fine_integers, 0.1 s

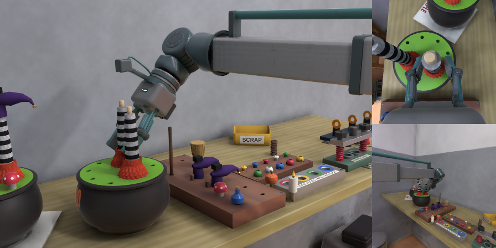R 1002 256 919, 0 68 -73, 100 0 0, 45. Camera 315 629 1152, 77 -59 -24, -61 -79 -3
100237,25600,91913,-17809,-17829,-6990,4500

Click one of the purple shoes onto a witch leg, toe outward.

100003,23635,91860,-17896,-17762,-7026,4502
